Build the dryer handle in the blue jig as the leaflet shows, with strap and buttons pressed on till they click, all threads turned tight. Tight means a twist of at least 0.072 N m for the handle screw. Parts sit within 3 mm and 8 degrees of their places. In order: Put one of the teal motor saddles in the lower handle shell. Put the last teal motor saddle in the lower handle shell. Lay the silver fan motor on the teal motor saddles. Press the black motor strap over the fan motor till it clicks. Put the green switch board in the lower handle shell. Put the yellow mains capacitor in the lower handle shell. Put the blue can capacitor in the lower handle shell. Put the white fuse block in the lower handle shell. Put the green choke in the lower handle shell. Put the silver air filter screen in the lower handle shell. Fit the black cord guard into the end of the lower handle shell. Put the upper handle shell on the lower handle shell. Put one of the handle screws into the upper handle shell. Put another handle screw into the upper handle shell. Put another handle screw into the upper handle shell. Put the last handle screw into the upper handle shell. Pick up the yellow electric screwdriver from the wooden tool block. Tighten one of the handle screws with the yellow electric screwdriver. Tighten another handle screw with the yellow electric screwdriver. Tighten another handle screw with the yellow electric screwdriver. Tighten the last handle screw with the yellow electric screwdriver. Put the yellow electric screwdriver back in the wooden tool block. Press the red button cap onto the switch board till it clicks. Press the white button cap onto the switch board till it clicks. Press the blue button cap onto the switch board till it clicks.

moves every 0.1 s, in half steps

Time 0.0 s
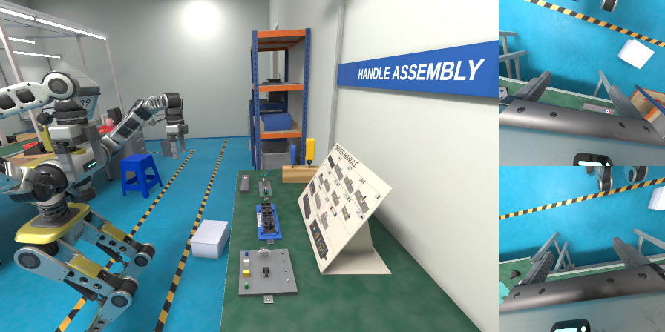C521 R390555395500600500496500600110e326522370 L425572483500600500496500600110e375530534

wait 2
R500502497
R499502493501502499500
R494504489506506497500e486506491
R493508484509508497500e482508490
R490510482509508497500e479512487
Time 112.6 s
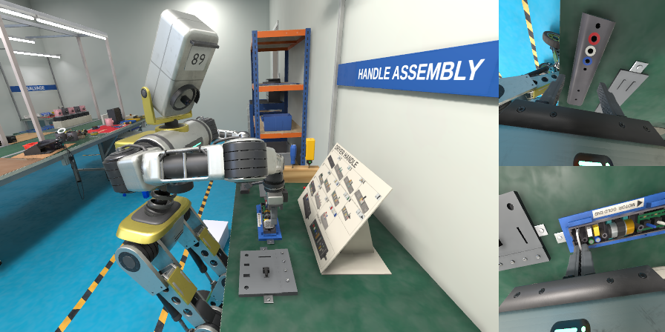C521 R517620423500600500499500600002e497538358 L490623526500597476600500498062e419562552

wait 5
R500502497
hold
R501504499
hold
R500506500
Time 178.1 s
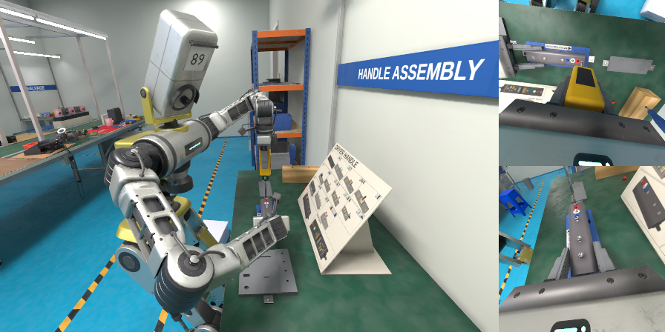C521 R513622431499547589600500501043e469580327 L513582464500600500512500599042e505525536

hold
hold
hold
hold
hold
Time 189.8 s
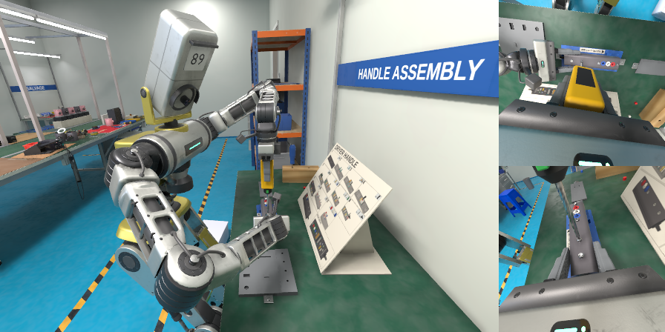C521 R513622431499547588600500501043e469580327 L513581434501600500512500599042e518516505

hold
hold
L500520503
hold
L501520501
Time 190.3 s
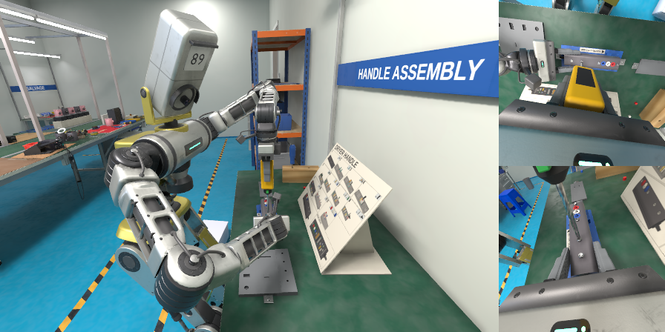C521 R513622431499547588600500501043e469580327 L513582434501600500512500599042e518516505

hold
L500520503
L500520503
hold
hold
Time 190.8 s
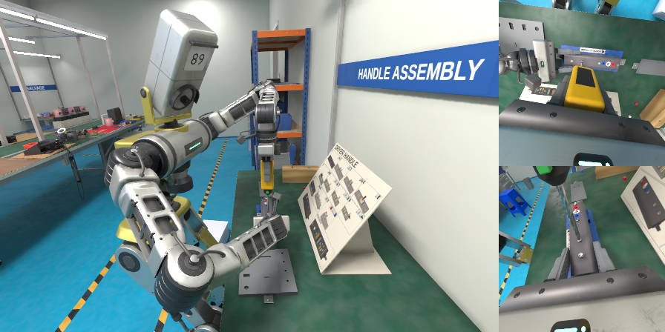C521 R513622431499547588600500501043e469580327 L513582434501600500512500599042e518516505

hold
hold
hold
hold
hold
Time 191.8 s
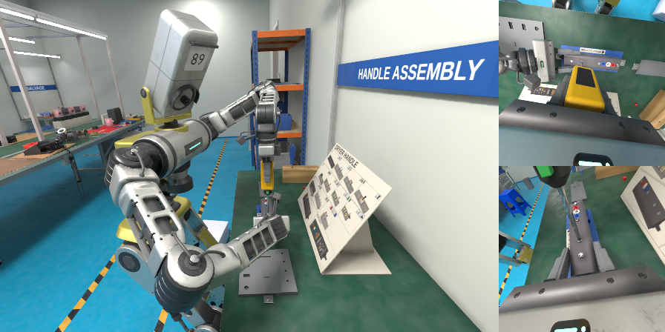C521 R513622431499547588600500501043e469580327 L513582434501600500512500599042e518516505

hold
hold
hold
hold
hold
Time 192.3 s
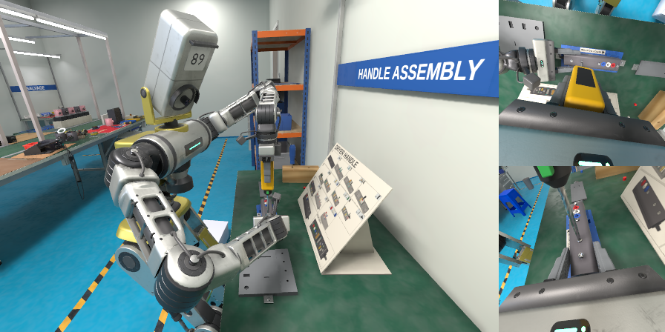C521 R513622431500547588600500501043e469580327 L513582434501600500511500599042e518516505

hold
hold
L500516503
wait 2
L500510500501498501500
L500504500501494501500
L500500503501490501500
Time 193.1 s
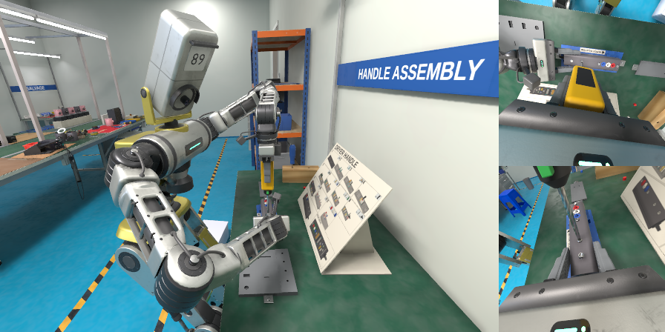C521 R513622431499547588600500501043e469580327 L513582433501600500510500600042e518516504

L500498503499490501500
L499492501
L500486497501498501500
L500478486501502501500
L503474472500506500500
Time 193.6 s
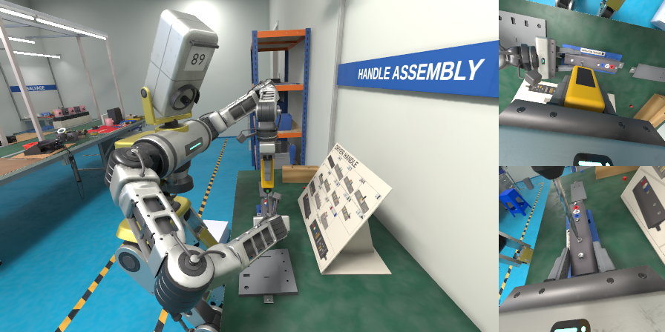C521 R513622431499547588600500501043e469580327 L513580433500600500505500600042e518515504

L502488462500510500500
L502504459500512500500
L502508473
L501502490
Le496494499
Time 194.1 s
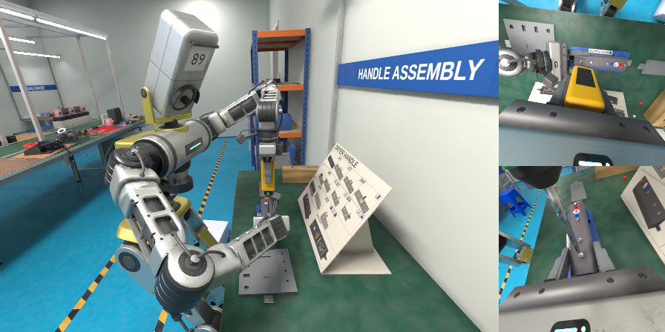C521 R513622431499547588600500501043e469580327 L513579425500600500512500599042e519515497

hold
hold
hold
hold
hold
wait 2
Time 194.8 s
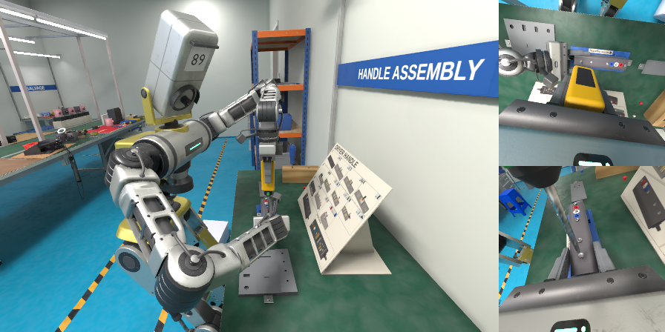C521 R513622431499547588600500501043e469580327 L513579425500600500512500599042e519514496

hold
hold
L501504499
L500508497
L501508499
L500506500
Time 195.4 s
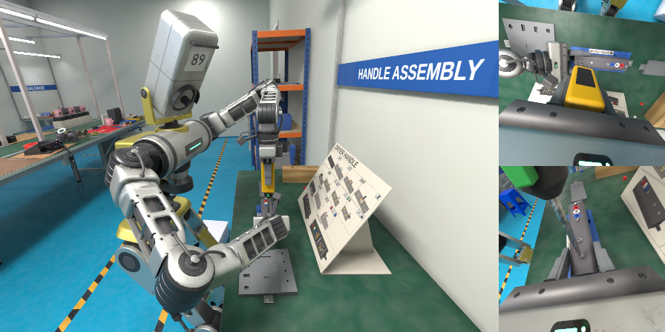C521 R513622431499547588600500501043e469580327 L513581425500600500512500599042e519515496

L500506500
L500508500
L500510500
L500512500
L500514500
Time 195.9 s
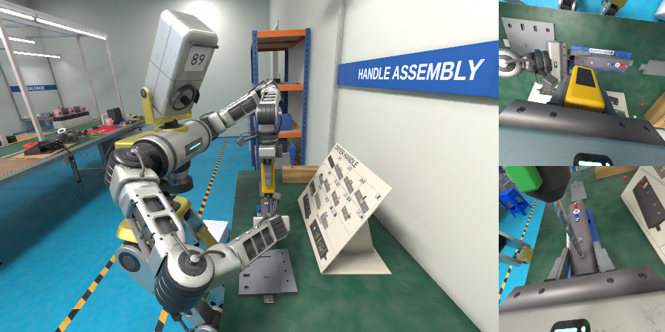C521 R513622431499547588600500501043e469580327 L513581425501600500512500599042e519515496

hold
L500516500
hold
L500518500
hold
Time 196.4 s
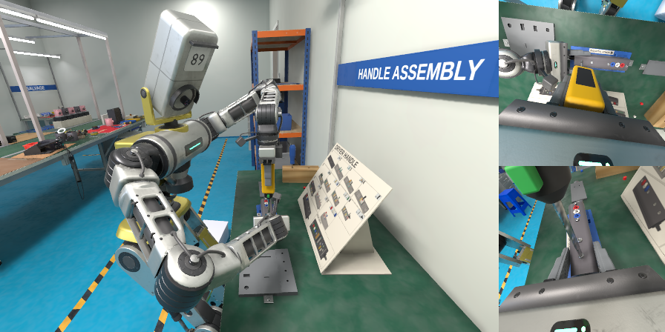C521 R513622431499547588600500501043e469580327 L513581425501600500512500599042e519515496

hold
L501518501
hold
L500520500
hold
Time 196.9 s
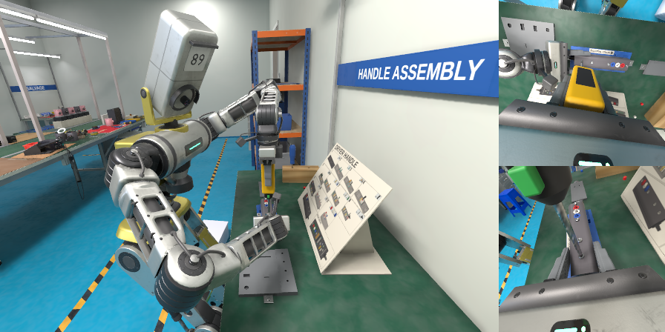C521 R513622431499547588600500501043e469580327 L513582425501600500512500599042e519515496

hold
L501520501
hold
hold
L500520500
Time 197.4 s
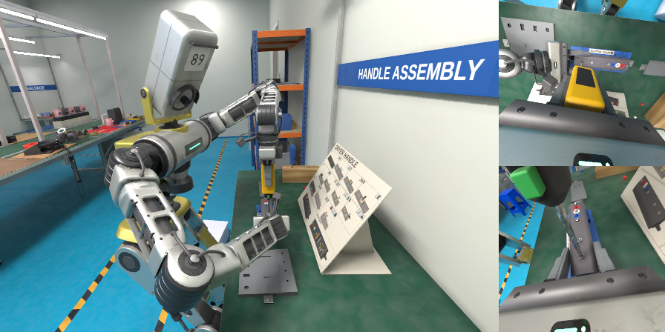C521 R513622431499547588600500501043e469580327 L513582425501600500512500599042e519515496

hold
hold
hold
hold
hold
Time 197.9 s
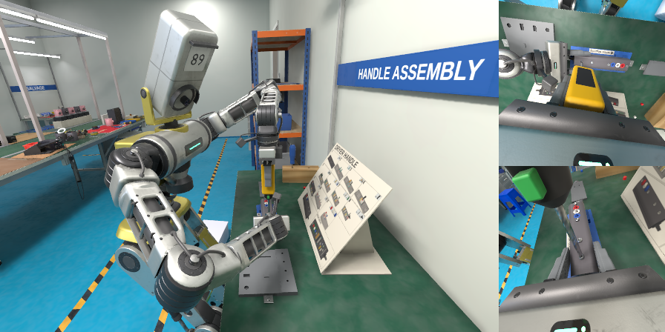C521 R513622431499547588600500501043e469580327 L513582425501600500512500599042e519515496

hold
hold
hold
hold
hold
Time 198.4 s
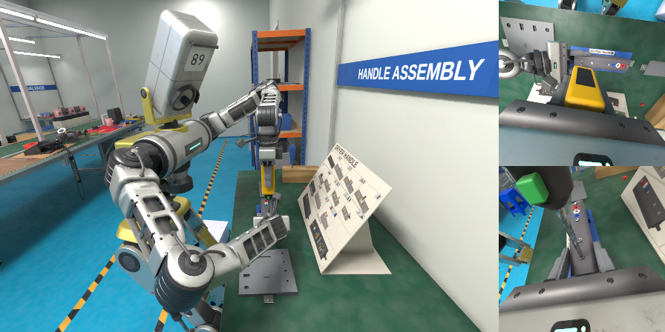C521 R513622431499547588600500501043e469580327 L513582425501600500512500599042e520515496

hold
hold
hold
hold
hold
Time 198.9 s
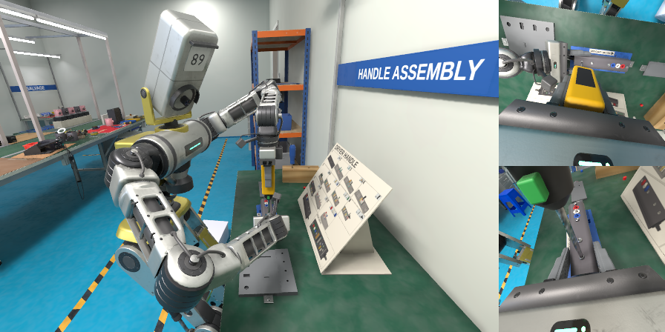C521 R513622431499547588600500501043e469580327 L513582425501600500510500599042e519515496

hold
hold
hold
hold
hold
hold
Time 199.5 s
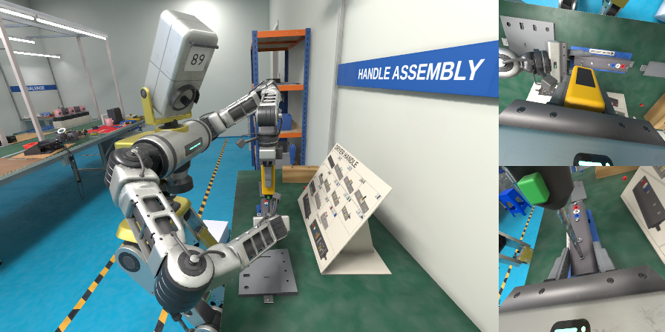C521 R513622431499547588600500501043e469580327 L513582425501600500511500599042e520515496

L500510500499500501500
L500504500499496501500
L500500500499492501500
L500498500499490501500
L500492500500492500500
L500484503
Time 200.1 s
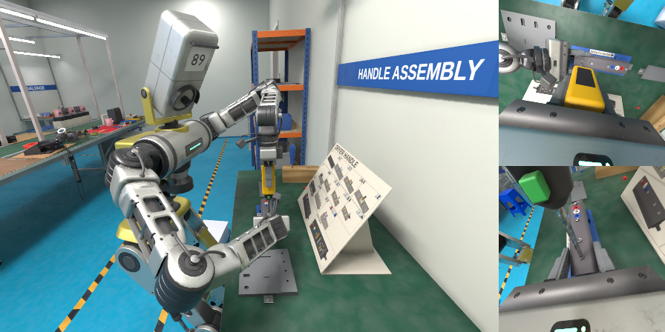C521 R513622431499547588600500501043e469580327 L513582425501600500505500600042e519515496

L501476510
L501474524499502501500
L500482551500506500500
L500494574500508500500e483502576
L501498583500508500500
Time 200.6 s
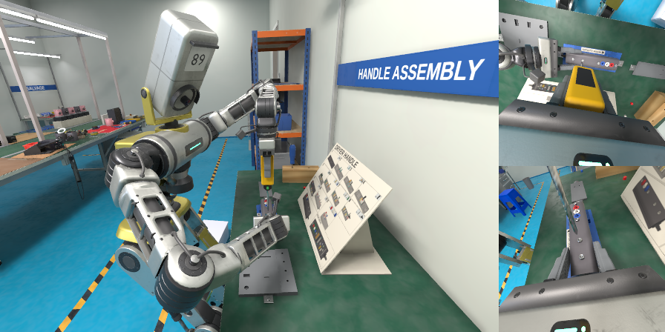C521 R513622431499547588600500501043e469580327 L513577435501600499508501600042e516514507

L500502579501508501500
L500510557501506501500
L501518533
L501514513
hold
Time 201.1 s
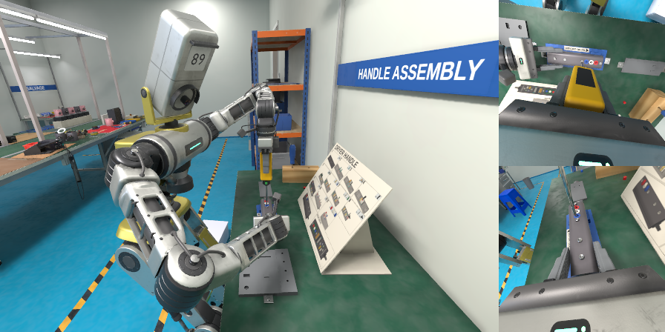C521 R513622431499547588600500501043e469580327 L513580448500600500512500599042e513519520

hold
L500498500500502500500
hold
L500500500500500500500
hold
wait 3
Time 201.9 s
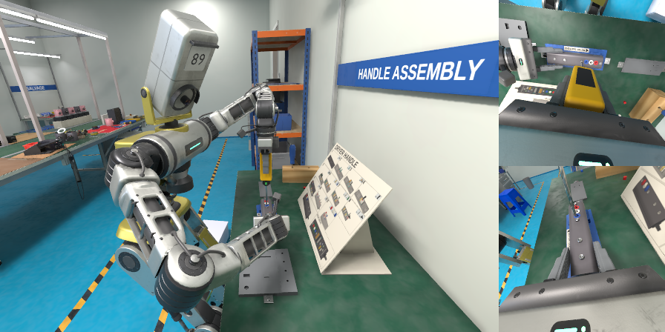C521 R513622431499547588600500501043e469580327 L513580448500600500512500599042e513519520

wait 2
L501502499
L501506499
L503508500
L501508501
L500508500
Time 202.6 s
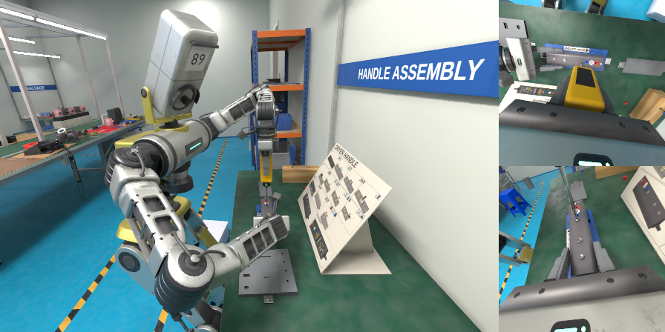C521 R513622431499547588600500501043e469580327 L513582448500600500512500599042e514519520

L500508500
L500510500
L500512500
hold
L501512501
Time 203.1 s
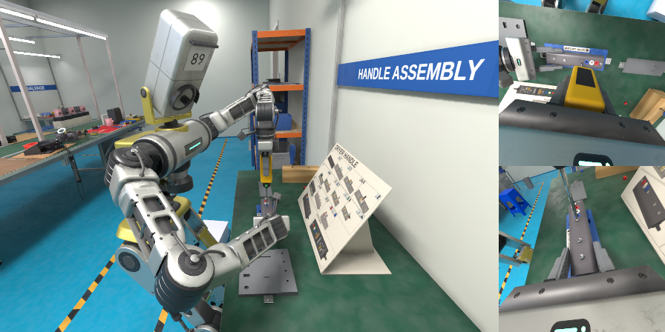C521 R513622431499547588600500501043e469580327 L513582448501600500512500599042e514519520

hold
L501514501
hold
hold
hold
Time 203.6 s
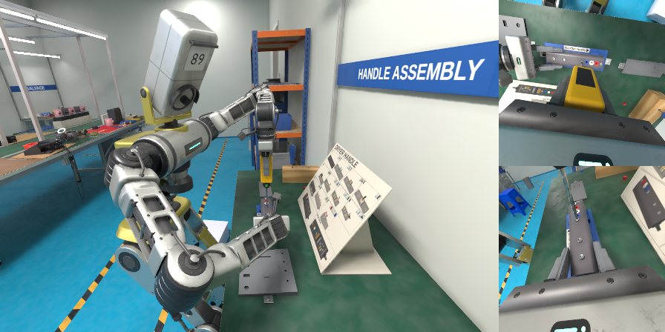C521 R513622431499547588600500501043e469580327 L513582448500600500510500599042e514519520

hold
L500514500
hold
hold
L500508500500500500500
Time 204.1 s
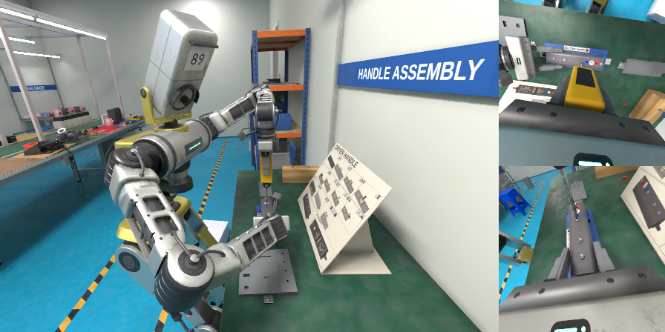C521 R513622431499547588600500501043e469580327 L513582448500600500511500599042e514519520

L500504500500496500500
L501500501500492500500
L501496501499490501500
L501492501
L500484503
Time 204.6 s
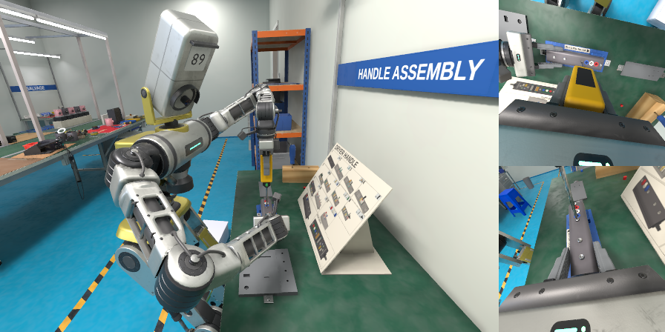C521 R513622431499547588600500501043e469580327 L513582448500600500505500600042e514519520

L500478511
L500474528500504500500e479492527
L500482557500508500500
L500494576500510500500
L500510565500508500500
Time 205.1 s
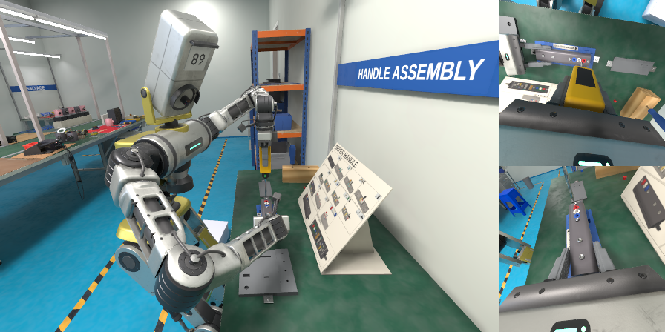C521 R513622431499547588600500501043e469580327 L513578461500600499511501599042e507521531

L500518540503506500500
L500514517
hold
hold
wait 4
L503500500
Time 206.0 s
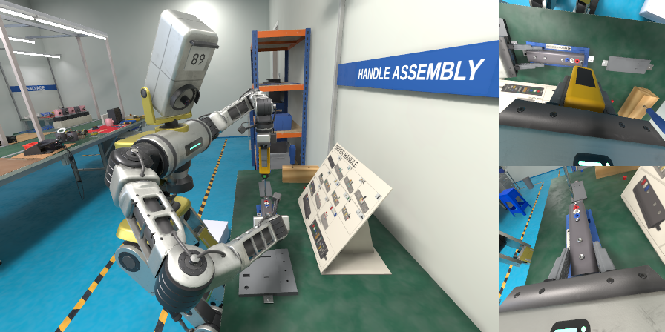C521 R513622431499547588600500501043e469580327 L512580464500600500512500599042e505524536

L504502499
L501504499
L500506500
L500508500
L501508501
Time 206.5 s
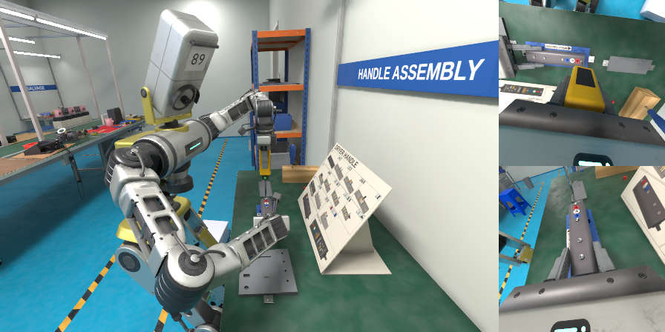C521 R513622431499547588600500501043e469580327 L513582464500600500512500599042e505525536

L501506501
L500506500
L500508500500500500500
L500510500
L501512501
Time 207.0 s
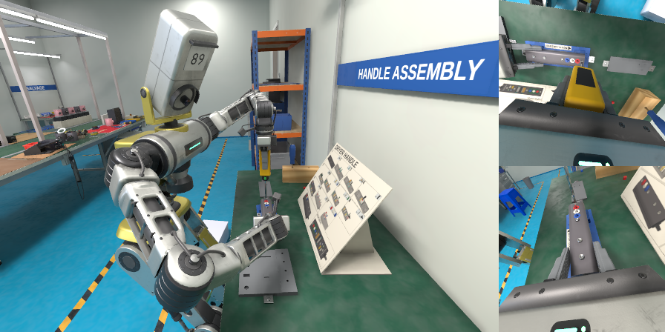C521 R513622431499547588600500501043e469580327 L513582464501600500511500599042e505525536

hold
L501514501
hold
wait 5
L500508500500502500500
L500504500500498500500
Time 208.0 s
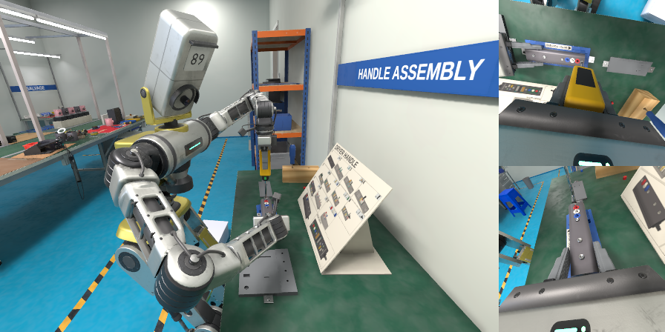C521 R513622431499547588600500501043e469580327 L513582464500600500510500600042e505526536

L500500500500494500500
L500498500500490500500
L500492500
L501482501
L504462501
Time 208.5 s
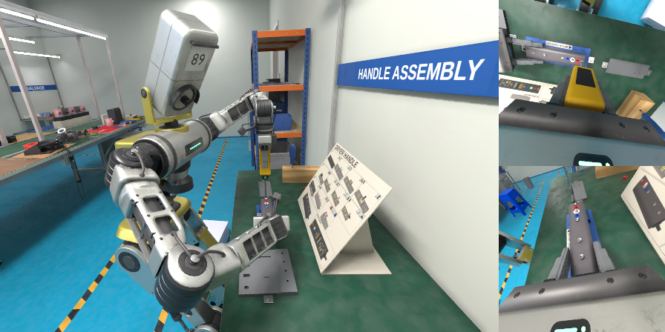C521 R513622431499547588600500501043e469580327 L513581464500600500505500600042e505525536

L510446507e486482506
L528444531e476494521
L551454560500502500500e469514537
L565472577e469526539
L572486581500502500500e472532537
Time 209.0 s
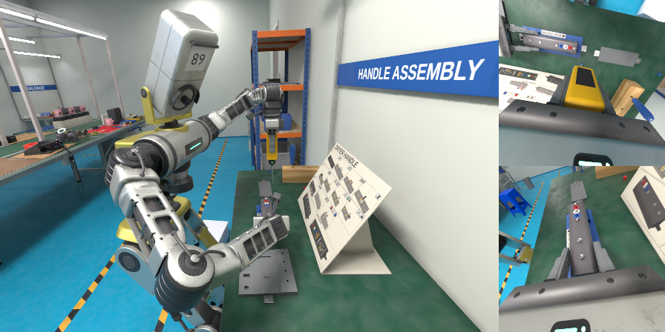C521 R513622431499547588600500501043e469580327 L522569475500600500506500600042e498526542

L574494584500504500500e476530530
L573496585e480524523
L573494585503502500500
L573494585503502500500
L576496585501504499500
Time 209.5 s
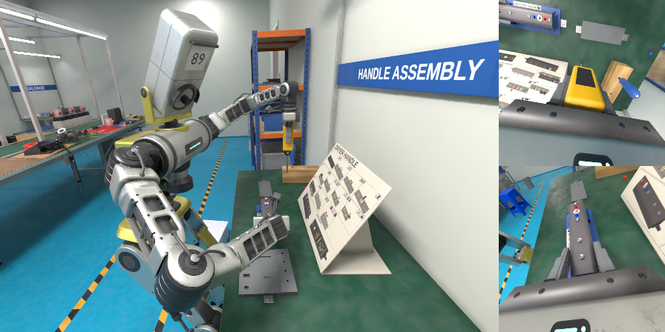C521 R513622431499547588600500501043e469580327 L541567498499600500508500600042e494532548

L576496585
L574494584501502499500
L574494584501504499500e513488487
L574494584
L574494584501502499500
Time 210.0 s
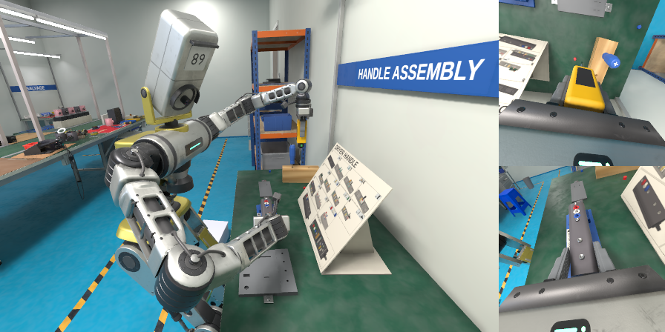C521 R513622431499547588600500501043e469580327 L561566520500600499511501599042e497532546

L572508578503502500500
L563524570
L542540545501502499500
L521546521
L508532506
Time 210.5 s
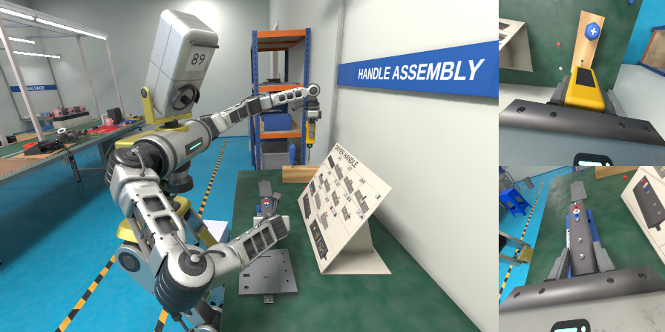C521 R513622431499547588600500501043e469580327 L574573535500600499512501599042e503533541

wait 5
L501498499
hold
L501498499
hold
hold
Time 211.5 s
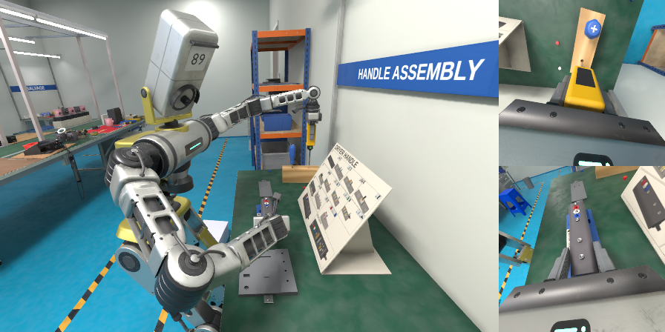C521 R513622431499547588600500501043e469580327 L574574535500600500512500599042e503533541

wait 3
L500508500
L497516500500500497500
L499522501
L500526500
L500538500
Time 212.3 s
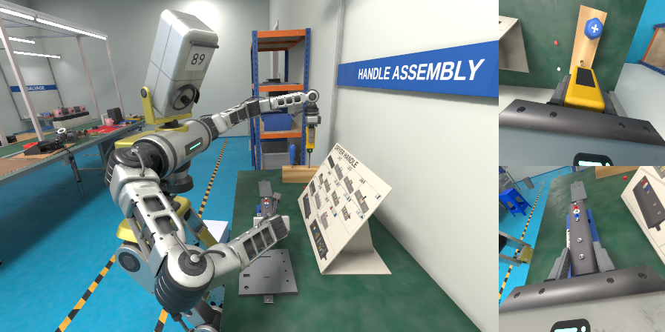C521 R513622431499547588600500501043e469580327 L574579535501600500512500599042e502535542

L500548500e497510506
L500550500e497512506
L501546499e499514504
L500536500e500510503
L500522500e499504501
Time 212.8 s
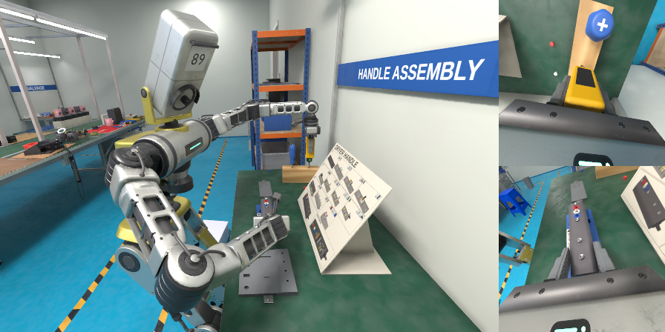C521 R513622431499547588600500501043e469580327 L574592535501600500512500599042e501539544

L500508500
hold
hold
R500506500
R500502500497500500513 L503500500500500500516
hold
